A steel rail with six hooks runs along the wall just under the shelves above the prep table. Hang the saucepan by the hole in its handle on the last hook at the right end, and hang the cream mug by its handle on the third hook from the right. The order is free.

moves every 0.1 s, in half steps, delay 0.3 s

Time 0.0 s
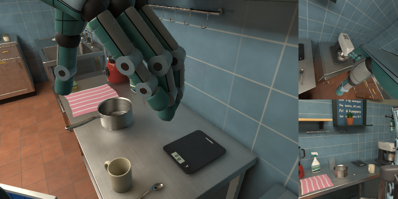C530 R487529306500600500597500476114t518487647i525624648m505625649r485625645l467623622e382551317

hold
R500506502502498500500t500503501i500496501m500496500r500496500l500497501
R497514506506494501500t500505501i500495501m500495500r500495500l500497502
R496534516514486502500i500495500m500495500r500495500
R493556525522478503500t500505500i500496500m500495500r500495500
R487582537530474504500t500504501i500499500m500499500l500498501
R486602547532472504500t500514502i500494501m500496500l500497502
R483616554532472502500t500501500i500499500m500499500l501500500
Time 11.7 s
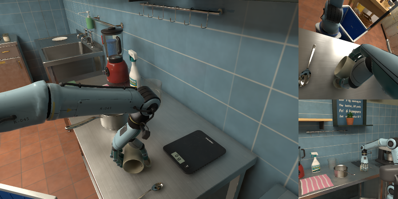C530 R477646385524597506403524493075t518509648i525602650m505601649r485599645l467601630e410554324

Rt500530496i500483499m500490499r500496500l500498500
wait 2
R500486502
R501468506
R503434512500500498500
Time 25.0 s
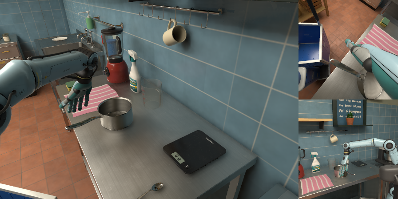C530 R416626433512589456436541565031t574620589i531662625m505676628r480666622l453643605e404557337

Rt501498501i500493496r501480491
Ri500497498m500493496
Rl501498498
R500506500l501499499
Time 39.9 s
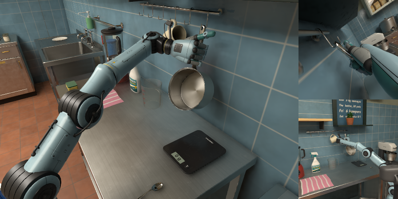C530 R561565452595527514520480404000t575615594i526541574m507546564r486547564l466552584e441585383

R505496509
R501498504504502499500l500500499
R500498500
R500498500500500500500r500501499
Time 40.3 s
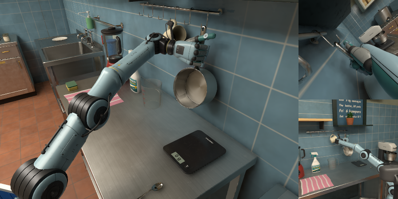C530 R563564455597517515516492402000t575615594i526541574m507546564r486548564l466552584e445591389

hold
hold
R498498500500500502500
R498500500502500500500i500501504m500500504r500499504l500501502
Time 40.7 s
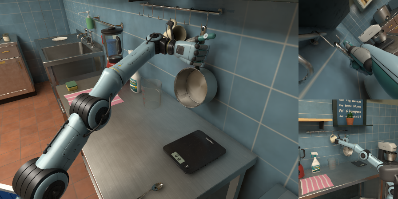C530 R564564456598515514515493401000t576614594i526541574m507546564r486548564l466552583e446593390

Ri500512527m499504531r500503529l499508511
R500500498i501539545m499528557r500528554l497523522
Ri501551540m500551554r499541550l497524520
Ri502540520r499536527
Rm500522510r499517508l498509503
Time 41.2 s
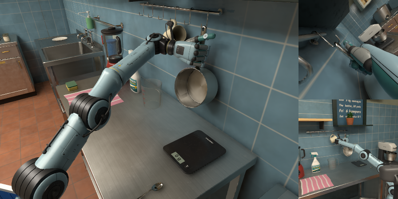C530 R563564456598514515516494401000t576614594i526543585m506544575r486546574l466554588e446592389

Rm500511504r499510502
Ri500502500
hold
hold
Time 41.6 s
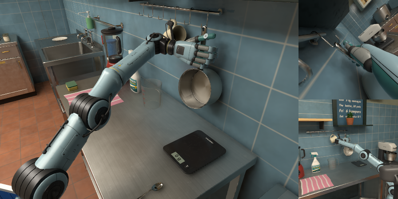C530 R564564456598515515516494401000t576614594i528594625m506594629r485587625l463579608e446592389

R498500498
R499500492
R492498483
R483494472
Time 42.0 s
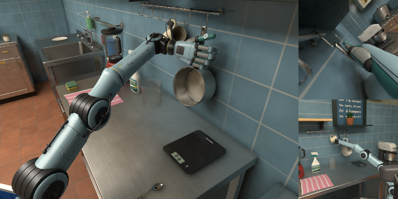C530 R564564456598515515516494401000t576614594i528596625m506600632r484593625l462581608e446592389

R466488466498500500500
R448488467496500501500
R429486469496500503500
R415486471493500505500
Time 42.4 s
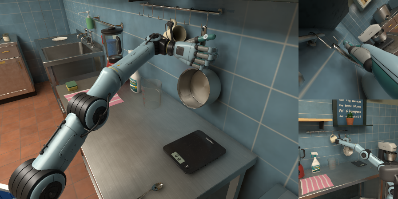C530 R563564454598515515516494401000t576614594i528596625m506600632r484593625l462581608e444590387

R405486468493500505500
R400488464491500505500
R398490459491500505500
R400492458491500507500
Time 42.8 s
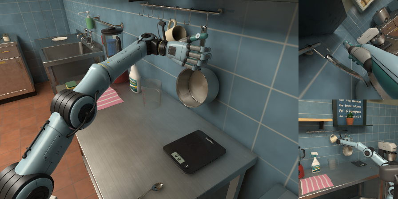C530 R553562449598516515516492402000t576614594i528596625m506600632r484593625l462581608e436582379

R414494461491500507500
R435494468493500505500
R458496481
R479498489
